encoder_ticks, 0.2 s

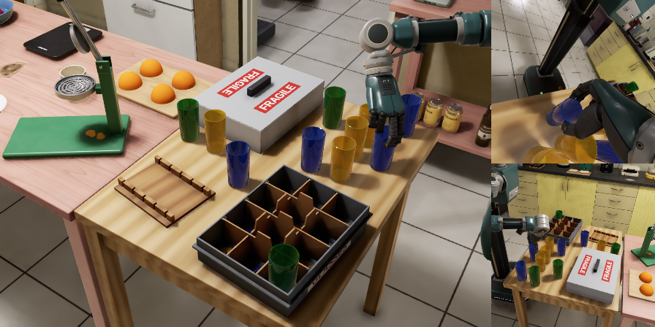R joints 67 79 -75 106 119 -93 -105, 355 -305 96, 0 0 -100, -65 76 0, 46, tips 15 16 124, 23 77 125, 6 77 125, -10 40 65, -21 40 58. Torso joints 637. Camera 130 726 832, 39 -67 -63, -87 -50 0
2810,2948,1194,3254,3404,989,858,46,15,16,124,23,77,125,6,77,125,-10,40,65,-21,40,58,637

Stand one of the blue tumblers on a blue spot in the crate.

2818,2950,1201,3257,3410,979,866,31,16,29,122,23,70,124,6,71,124,-10,40,62,-20,39,56,637
